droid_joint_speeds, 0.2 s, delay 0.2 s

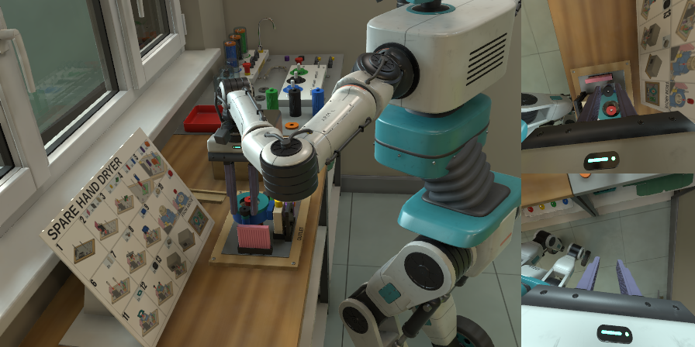R joints 85 80 -67 127 -80 105 -147, 330 -341 211, 0 0 -100, 26 -96 0, 40. L joints 117 106 -116 135 82 -102 155, 241 438 115, -8 11 -99, 82 57 0, 34. Torso joints 312. Base. Camera -516 1074 764, 64 -59 -50, -71 -70 -8

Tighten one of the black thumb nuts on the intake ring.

[0.01, 0.00, 0.00, -0.01, 0.01, 0.01, 0.00, 0.69, 0.14, 0.36, 0.05, -0.02, 0.08, 0.11, -0.33, 0.73, -0.004, 0.000, 0.000, 0.00]
